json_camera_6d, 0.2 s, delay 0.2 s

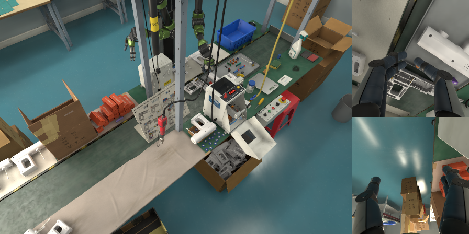R -388 -522 1925, -26 69 68, 53 68 -50, 126, tips 0 -75 146, 12 74 147, -12 74 147. L 270 -404 2051, -9 53 84, 90 41 -17, 14, tips 0 17 145, 12 -15 147, -12 -15 147. Base. Camera 2251, 0 -58 -81
{"right": {"position": [-0.388, -0.522, 1.925], "rotation": [0.807, -0.232, 0.543, 0.532, 0.685, -0.498], "gripper": 0.126, "thumb": [0.000, -0.075, 0.146], "index": [0.012, 0.074, 0.147], "middle": [-0.012, 0.074, 0.147]}, "left": {"position": [0.270, -0.404, 2.051], "rotation": [0.432, -0.742, 0.514, 0.898, 0.408, -0.166], "gripper": 0.014, "thumb": [0.000, 0.017, 0.145], "index": [0.012, -0.015, 0.147], "middle": [-0.012, -0.015, 0.147]}, "base": [0.000, 0.000, 0.000]}

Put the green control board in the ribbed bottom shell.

{"right": {"position": [-0.388, -0.522, 1.925], "rotation": [0.806, -0.231, 0.544, 0.532, 0.685, -0.498], "gripper": 0.126, "thumb": [0.000, -0.075, 0.146], "index": [0.012, 0.074, 0.147], "middle": [-0.012, 0.074, 0.147]}, "left": {"position": [0.358, -0.452, 2.086], "rotation": [-0.030, -0.828, 0.560, 0.998, 0.009, 0.067], "gripper": 0.015, "thumb": [0.000, 0.017, 0.145], "index": [0.012, -0.015, 0.147], "middle": [-0.012, -0.014, 0.147]}, "base": [0.000, 0.000, 0.000]}
